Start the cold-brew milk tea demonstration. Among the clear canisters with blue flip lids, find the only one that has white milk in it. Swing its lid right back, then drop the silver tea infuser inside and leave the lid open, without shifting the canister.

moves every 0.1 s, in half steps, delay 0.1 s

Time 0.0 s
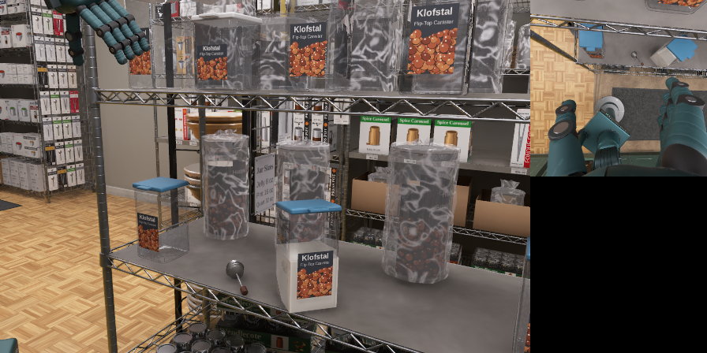C512 R426483464525592530588492453126t500424645i535574647m512574647r488574647l465574647

hold
R506504498
R516510495498502498500
R535520490496504496500
R551530487496504496500
R565538482498504494500
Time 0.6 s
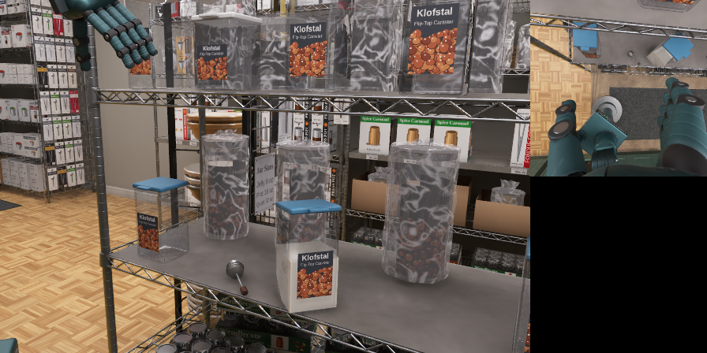C512 R431486463527592528587489452126t500424645i535574647m512574647r488574647l465574647

R573544478500506494500
R579548479502506494500
R583554477504504496500
R588556475506502498500
R590560473508502498500
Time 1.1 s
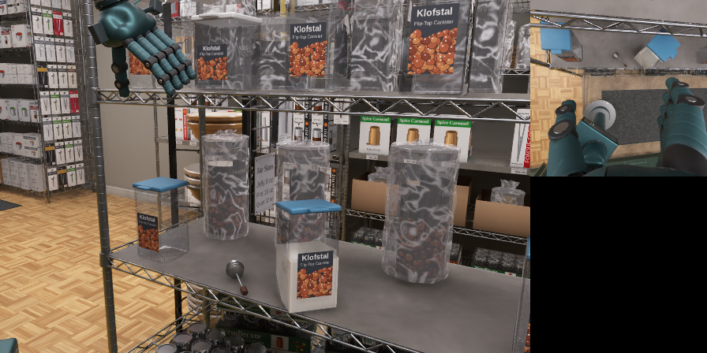C512 R453500456532591528584486448126t500424645i535574647m512574647r488574647l465574647

R588560471508500500500
R586560471510500501500
R588562471512500503500
R586562471514498503500
R586562469514498505500
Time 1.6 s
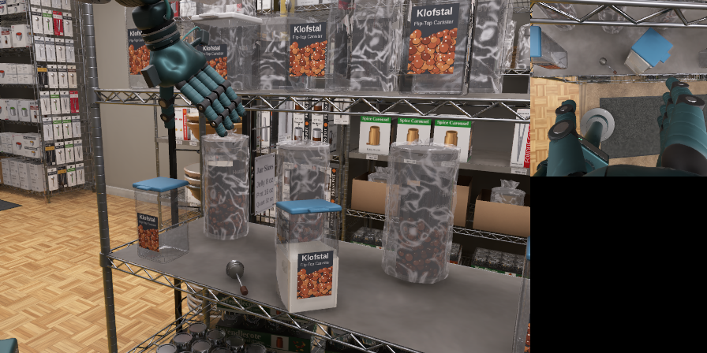C512 R477517449530588537585493447126t500424645i535574647m512574647r488574647l465574647

R586560467516498505500
R588562465518498507500
R586562465520498507500
R586560467520500505500
R588558467520500505500
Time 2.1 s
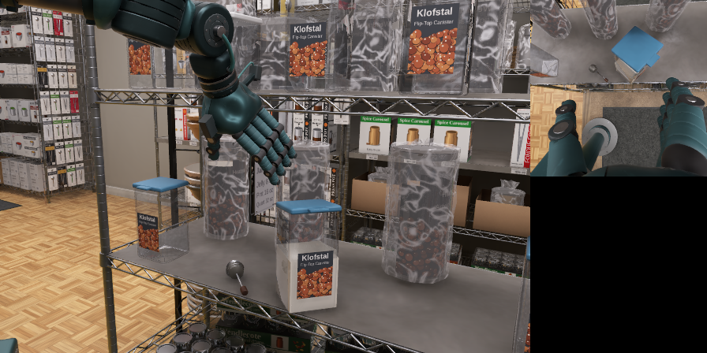C512 R497531441524583549586505449126t500424645i535574647m512574647r488574647l465574647

R590558467520498505500
R592558469520498505500
R592556475518500505500
R595556479518500505500
R595552485518498505500
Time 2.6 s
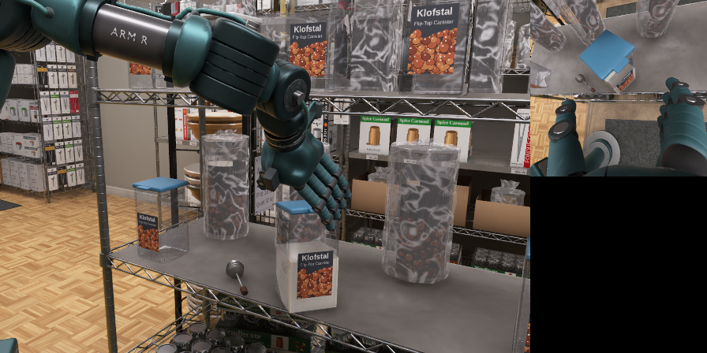C512 R523547433520574564586519452126t500424645i535574647m512574647r488574647l465574647

R599552492518498505500
R594544501516496505500
R584538507516494505500
R565528514514494507500
R541520514512492509500
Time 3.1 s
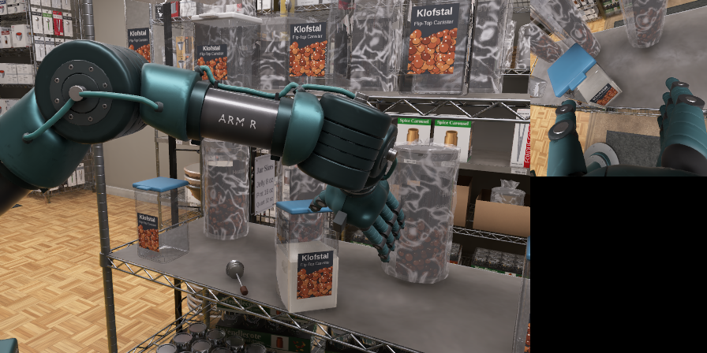C512 R544557433514566574586529458126t500424645i535574647m512574647r488574647l465574647

R518514509508492508500
hold
R500500502
hold
hold
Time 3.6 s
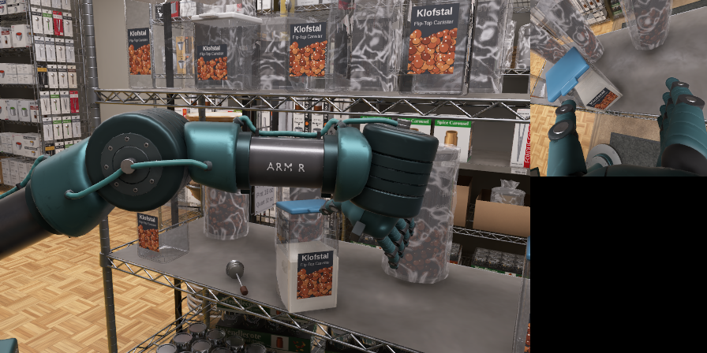C512 R548560434508564577586534463126t500424645i535574647m512574647r488574647l465574647

R500506502494504502500
R498514506486508505500
R495524512479512509500
R493534516477514511500
R491532523482512507500
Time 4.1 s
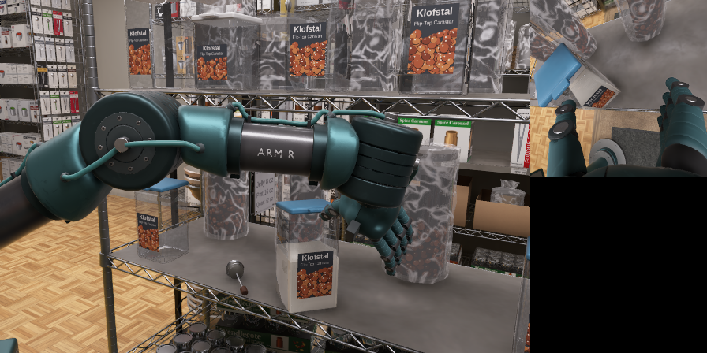C512 R547565436509573568581534452126t500424645i535574647m512574647r488574647l465574647

R490522527490506503500
R494504530498500500500
R496486530504498498500
R498470526508494496500
R498460526512492497500
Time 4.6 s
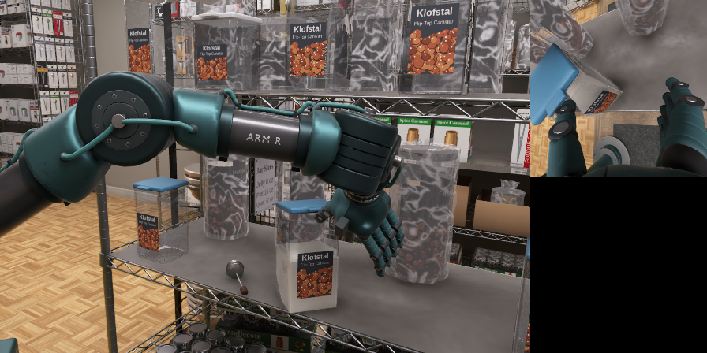C512 R545565443509574566580534451126t500424645i535574647m512574647r488574647l465574647

R496460534514490495500
R493460544516488495500
R493462554520486495500
R493468558522486495500
R492474562522486495500
